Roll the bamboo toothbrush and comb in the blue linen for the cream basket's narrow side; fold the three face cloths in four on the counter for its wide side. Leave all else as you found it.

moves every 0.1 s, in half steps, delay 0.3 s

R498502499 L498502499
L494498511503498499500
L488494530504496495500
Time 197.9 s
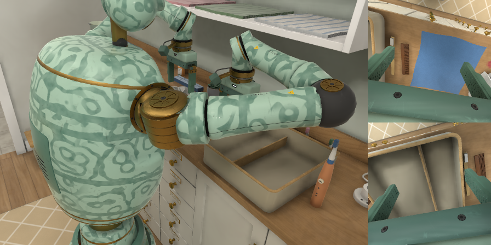C530 R547608436500600500442500581110e575562370 L505599480500600500441499581110e462538537

L481490546507496492500
L475488557509494490500
L475484565510492489500
L472482573513492487500
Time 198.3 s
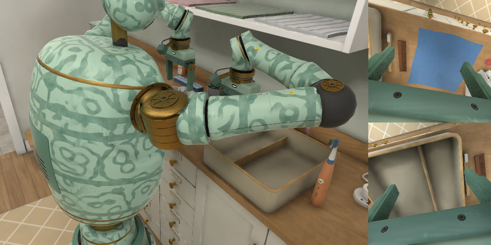C530 R547608436499600500442500581110e575562370 L502598486503600503440499580110e455538540

L467480584514490488500
L462476591515488486500
L461474595516488484500
L460474596516488484500
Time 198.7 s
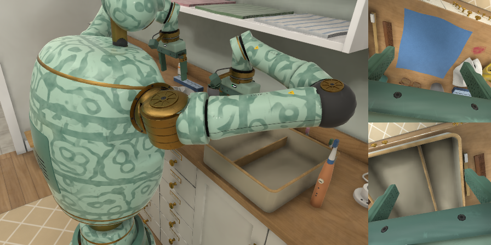C530 R547608436499600500442500581110e575562370 L496594502512599512435499576110e438539545

L464476593515490486500
L466478586515490486500
L469480576514490488500
L472482567514490490500
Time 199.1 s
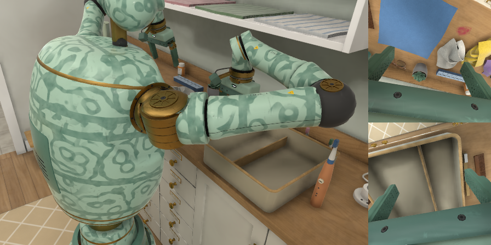C530 R547608436499600500442500581110e575562370 L488588523522595523429500570110e416547549

L477486558511492491500
L480488550509494492500
L486492536506496496500
L493498515
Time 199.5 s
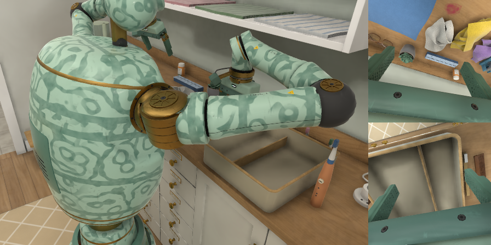C530 R547608436499600500442500581110e575562370 L483584536528590532425500566110e406554549

hold
hold
L500502500
hold
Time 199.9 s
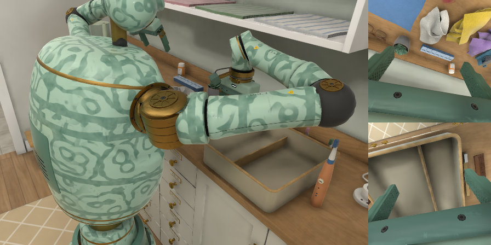C530 R547608436500600500442500581110e575562370 L480582542530589536423500564110e401559548

hold
hold
L500504500
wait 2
L501502498503500499500
L502498501506500496500
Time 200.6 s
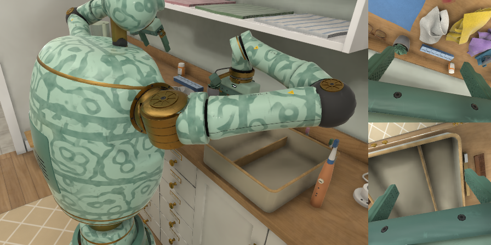C530 R547608436500600500442500581110e575562370 L480582542530588536423500564110e401559548

L505494504509502490500
L508494507515504486500
L508492509518504483500
L510488507521504481500
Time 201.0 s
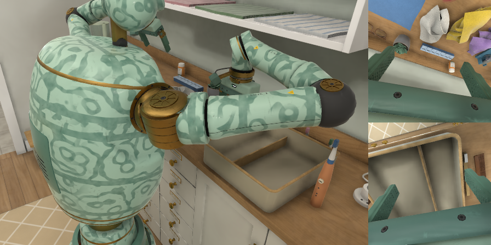C530 R547608436500600500442500581110e575562370 L481582542532587538423500564110e400559548

L512488508521504480500
L510490507518504485500
L504494506509502492500
L501500503503500497500
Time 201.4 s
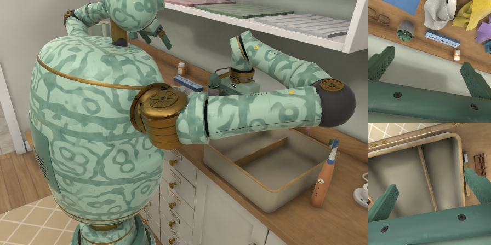C530 R547608436500600500442500581110e575562370 L483579544544576548425501566110e397563548

hold
hold
hold
B500506500
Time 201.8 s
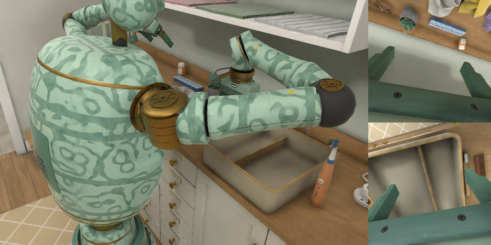C530 R547608436500600500442500581110e575562370 L484578545549570552426501567110e397564547

B500517500
B500528500
B500537500
B500544500
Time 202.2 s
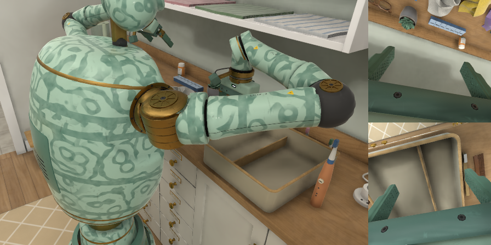C530 R546608437499600500442500581110e575562371 L484578546548570553426500567110e396564548

B500548500
B500549500
B500547500
B500542500
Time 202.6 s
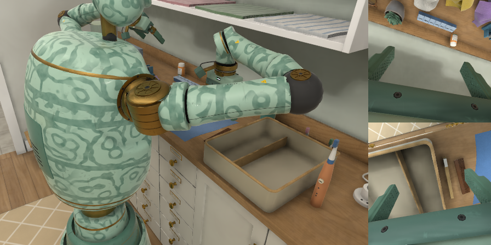C530 R536608452499600500442500581110e566562384 L473578560549570553426501567110e387564561

B500534500
B500524500
B500512500
hold
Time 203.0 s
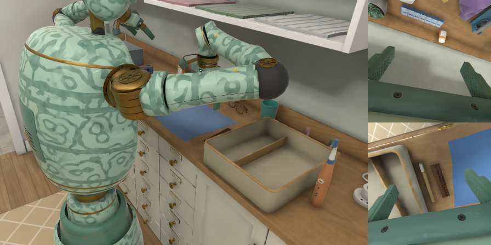C530 R525608468500600500442500581110e554562400 L462578576549570552426501567110e376564577

hold
R501502498
hold
hold
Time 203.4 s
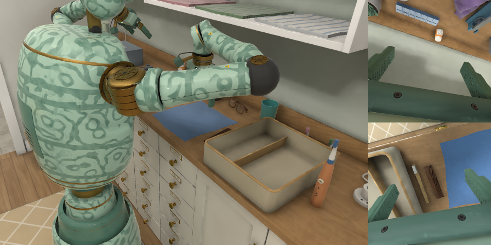C530 R522608471500600500442500581110e551562405 L460578580549570552426501567110e372564582

hold
hold
hold
R514512509500498500492
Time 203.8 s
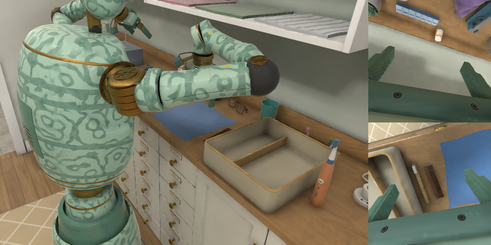C530 R522608471500600500442500581110e551562405 L460578580549570552426501567110e372564582

R531524521500496500482
R542534526500494500500
R543540529500494500485
R547550530501494498500
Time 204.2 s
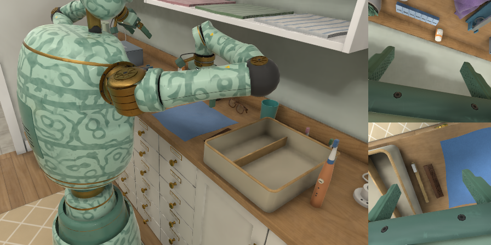C530 R526610473499600500441500581092e551563406 L459578580549570553426501567110e372564582

R549560531501492498483
R545568529503490499500
R538574525503490499493
R530576518501494498500
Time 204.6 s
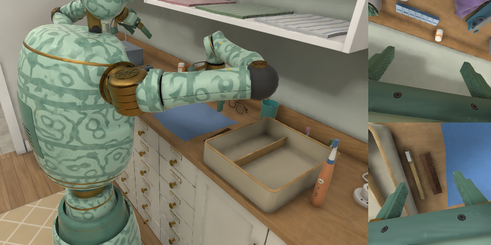C530 R536621480499600499437500577060e552567410 L460578580549570553426501567110e372564582

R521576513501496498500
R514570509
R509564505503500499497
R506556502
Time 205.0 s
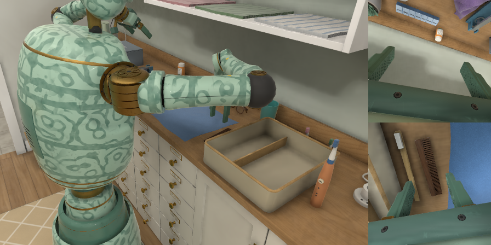C530 R543637484500600499433500574053e553575413 L460578580549570553426501567110e372564582

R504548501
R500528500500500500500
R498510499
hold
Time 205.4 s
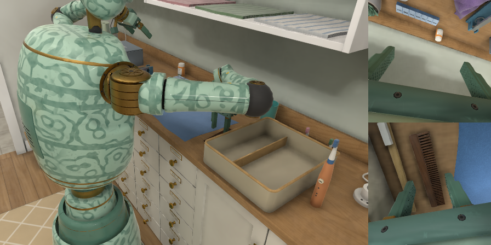C530 R544649485500600500433500574050e552581414 L460578580549570553426501567110e372564582

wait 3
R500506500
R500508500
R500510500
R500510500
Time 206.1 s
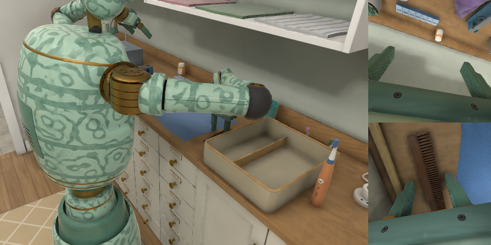C530 R544650485500600500432500574050e552582414 L460578580549570553426501567110e372564582

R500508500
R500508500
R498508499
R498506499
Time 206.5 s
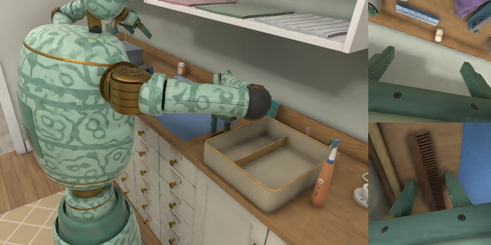C530 R544652485500600500432500574050e552583415 L460578580549570552426501567110e372564582

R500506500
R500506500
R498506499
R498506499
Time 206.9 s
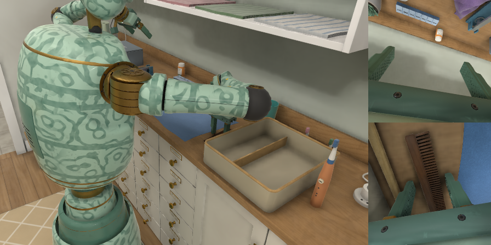C530 R544653485500600500432500574050e552584415 L460578580549570553426501567110e372564582

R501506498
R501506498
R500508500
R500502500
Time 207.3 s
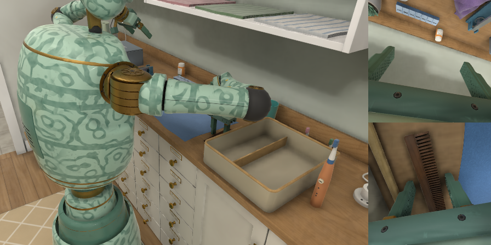C530 R544654485500600500432500574050e552584415 L460578580549570553426501567110e372564582

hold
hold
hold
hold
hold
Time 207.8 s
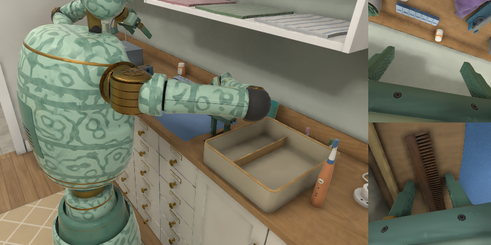C530 R544654485500600500432500574050e552584415 L460578580549570552426501567110e372564582

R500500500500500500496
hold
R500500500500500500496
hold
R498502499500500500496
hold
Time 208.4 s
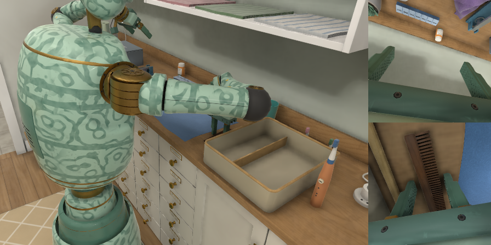C530 R544654485500600500432500574042e552584415 L460578580549570553426501567110e372564582

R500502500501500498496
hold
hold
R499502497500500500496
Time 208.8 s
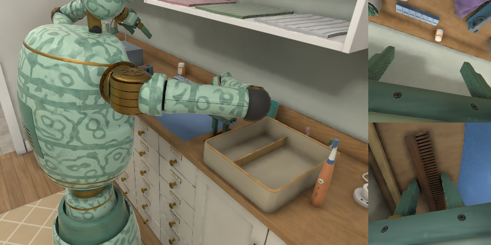C530 R544654485500600500432500574034e552584415 L460578580549570553426501567110e372564582

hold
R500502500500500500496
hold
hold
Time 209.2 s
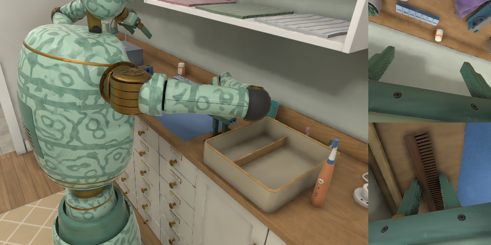C530 R544654485501600500432500574032e552584415 L460578580549570553426501567110e372564582

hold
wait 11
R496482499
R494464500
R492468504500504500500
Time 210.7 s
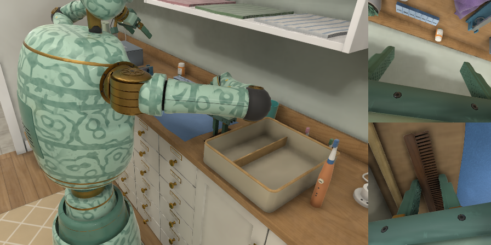C530 R544654485501600500432500574031e552584415 L460578580549570553426501567110e372564582

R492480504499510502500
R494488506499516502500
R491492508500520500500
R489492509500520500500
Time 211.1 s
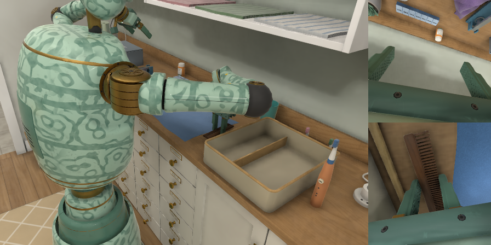C530 R543647485500600500435500576031e552581415 L460578580549570553426501567110e372564582

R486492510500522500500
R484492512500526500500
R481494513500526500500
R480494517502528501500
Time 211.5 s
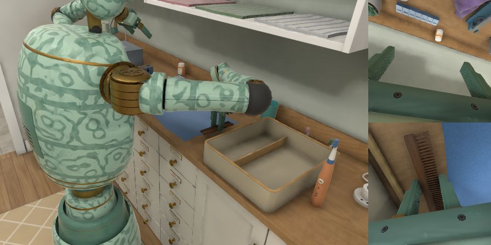C530 R541645487500600500446500584031e552580416 L460578580549570553426501567110e372564582

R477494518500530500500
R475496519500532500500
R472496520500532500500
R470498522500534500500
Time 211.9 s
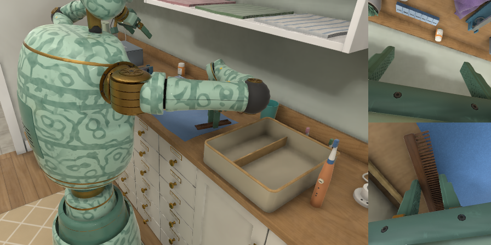C530 R536643491500600500467500595031e552581421 L460578580549570553426501567110e372564582

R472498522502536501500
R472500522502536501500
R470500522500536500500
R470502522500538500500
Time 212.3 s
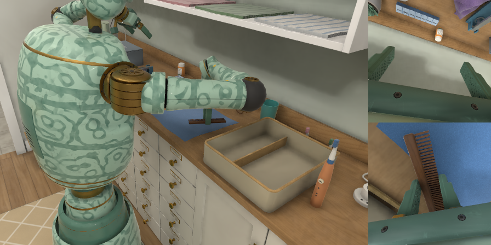C530 R531642495500600500490500599031e551582425 L460578580549570553426501567110e372564582

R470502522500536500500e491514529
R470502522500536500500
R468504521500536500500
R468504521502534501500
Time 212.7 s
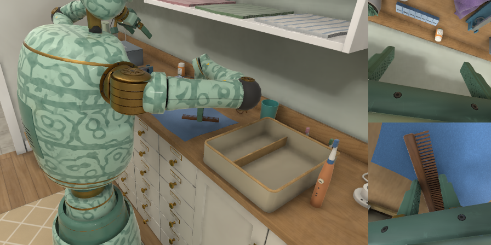C530 R524642501500600500521500598031e549586433 L460578580549570553426501567110e372564582

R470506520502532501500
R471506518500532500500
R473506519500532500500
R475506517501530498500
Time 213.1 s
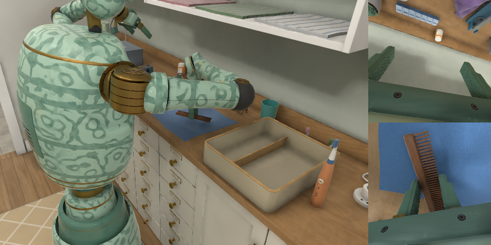C530 R517643506500600500546500589031e547589439 L460578580549570553426501567110e372564582

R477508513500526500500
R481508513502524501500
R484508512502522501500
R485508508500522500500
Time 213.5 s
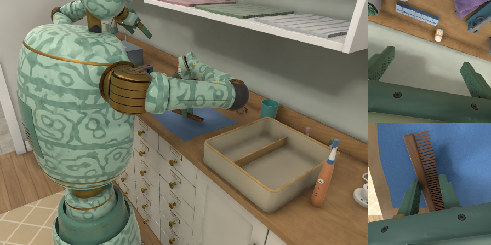C530 R512644509500600500565500576031e544592445 L460578580549570553426501567110e372564582

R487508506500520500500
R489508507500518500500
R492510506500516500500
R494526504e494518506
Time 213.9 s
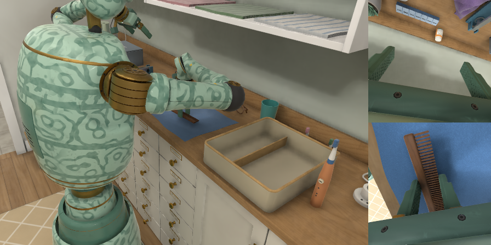C530 R509645512500600500577500564031e543594448 L460578580549570553426501567110e372564582

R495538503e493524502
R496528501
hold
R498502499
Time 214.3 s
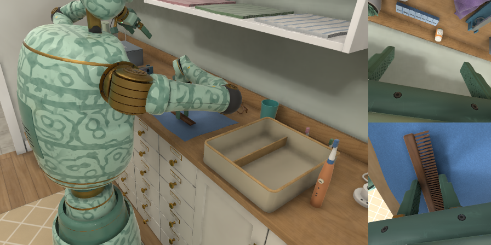C530 R507650513500600500581500558031e541599449 L460578580549570552426501567110e372564582

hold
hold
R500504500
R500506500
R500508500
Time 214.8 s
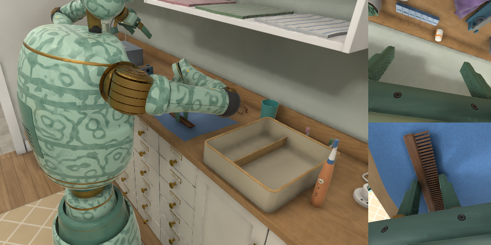C530 R507651513500600500581500558031e541599449 L460578580549570552426501567110e372564582

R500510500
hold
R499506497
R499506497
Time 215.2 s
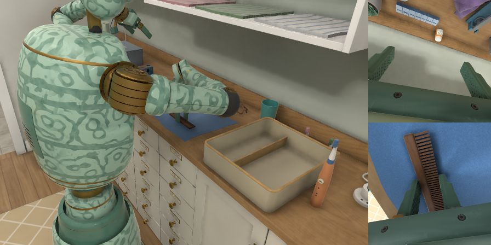C530 R507652513500600500581500558031e540600449 L460578580549570552426501567110e372564582

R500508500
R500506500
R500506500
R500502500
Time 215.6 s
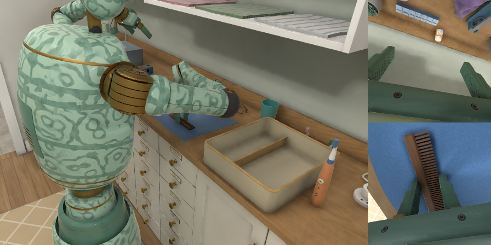C530 R507654513500600500581500558031e540600448 L460578580549570553426501567110e372564582

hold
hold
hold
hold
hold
